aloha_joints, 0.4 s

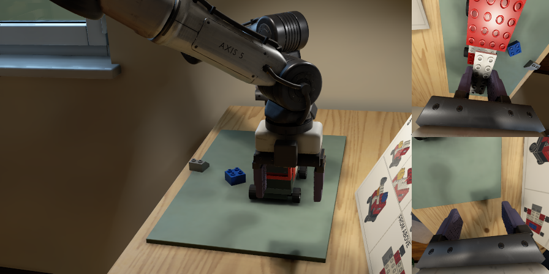R joints 74 29 -113 74 83 -56 -53, 561 -202 113, 0 0 -100, 97 23 0, 77. L joints 21 -2 -33 88 10 -107 -43, 465 22 128, 0 0 -100, -98 -21 0, 31. Torso joints 497. Base. Camera 842 -959 537, -45 81 -38, 88 47 -6
[0.372, -0.039, -0.584, 1.536, 0.182, -1.867, -0.745, 0.33, 1.289, 0.505, -1.979, 1.298, 1.452, -0.986, -0.917, 0.82, 0.497, 0.000, 0.000, 0.000]

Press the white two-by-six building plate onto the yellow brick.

[0.366, -0.036, -0.586, 1.513, 0.180, -1.836, -0.748, 0.19, 1.289, 0.505, -1.979, 1.299, 1.453, -0.986, -0.917, 0.82, 0.497, 0.000, 0.000, 0.000]
